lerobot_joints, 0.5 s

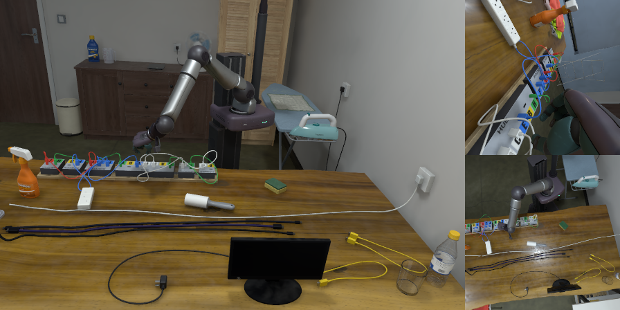R joints 81 56 14 84 105 -61 -98, 87 -549 902, -49 24 -84, -43 -90 -1, 12, tips 15 29 124, 15 69 125, 7 43 75, -10 40 66, -21 39 59. Torso joints 734. Base. Camera 1583 -970 1647, -77 47 -43, 49 87 7
{"j1.pos": 80.5, "j2.pos": 55.9, "j3.pos": 13.5, "j4.pos": 84.1, "j5.pos": 105.3, "j6.pos": -60.6, "j7.pos": -97.7, "grip.pos": 13, "thumb_x.pos": 14.9, "thumb_y.pos": 28.8, "thumb_z.pos": 124.1, "index_x.pos": 14.5, "index_y.pos": 68.6, "index_z.pos": 124.9, "middle_x.pos": 6.6, "middle_y.pos": 43.1, "middle_z.pos": 74.6, "ring_x.pos": -9.6, "ring_y.pos": 40.2, "ring_z.pos": 66.1, "little_x.pos": -21.4, "little_y.pos": 38.9, "little_z.pos": 59.5, "t1.pos": 734.1, "forward.pos": 0.0, "left.pos": 0.0, "turn_left.pos": 0.0}

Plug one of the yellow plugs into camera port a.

{"j1.pos": 80.6, "j2.pos": 54.8, "j3.pos": 13.9, "j4.pos": 84.3, "j5.pos": 105.8, "j6.pos": -61.1, "j7.pos": -98.5, "grip.pos": 12, "thumb_x.pos": 14.9, "thumb_y.pos": 26.8, "thumb_z.pos": 124.1, "index_x.pos": 14.9, "index_y.pos": 66.3, "index_z.pos": 125.1, "middle_x.pos": 6.6, "middle_y.pos": 43.1, "middle_z.pos": 74.0, "ring_x.pos": -9.7, "ring_y.pos": 40.4, "ring_z.pos": 65.5, "little_x.pos": -20.9, "little_y.pos": 38.9, "little_z.pos": 59.5, "t1.pos": 734.2, "forward.pos": 0.2, "left.pos": 0.0, "turn_left.pos": 0.0}
